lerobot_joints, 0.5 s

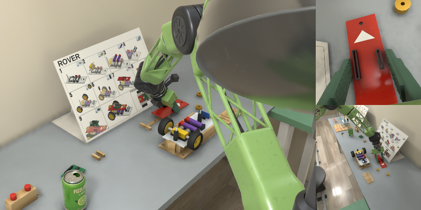R joints -3 54 85 -60 38 -71, 1054 -79 810, 31 -51 -80, -85 -53 1, 55. Torso joints 570. Base. Camera -384 533 1794, 79 -31 -53, -34 -94 4
{"j1.pos": -2.8, "j2.pos": 53.8, "j3.pos": 85.4, "j4.pos": -59.7, "j5.pos": 37.8, "j6.pos": -71.2, "grip.pos": 53, "t1.pos": 569.9, "forward.pos": 0.0, "left.pos": 0.0, "turn_left.pos": 0.0}

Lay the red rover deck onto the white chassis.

{"j1.pos": -2.8, "j2.pos": 52.6, "j3.pos": 85.5, "j4.pos": -58.7, "j5.pos": 38.3, "j6.pos": -72.5, "grip.pos": 44, "t1.pos": 570.1, "forward.pos": 0.0, "left.pos": 0.1, "turn_left.pos": 0.0}
